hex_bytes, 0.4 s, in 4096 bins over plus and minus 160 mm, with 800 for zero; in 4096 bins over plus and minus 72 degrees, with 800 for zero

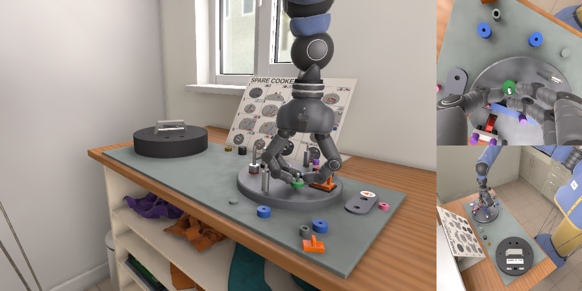R 170 232 537, -2 100 1, -92 -2 40, 10, tips 0 -20 159, 15 20 160, -15 6 159. Base. Camera 278, 0 27 96, 100 1 0

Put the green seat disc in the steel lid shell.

8007FA87D800800800FFF800800800800800800800800800800800800
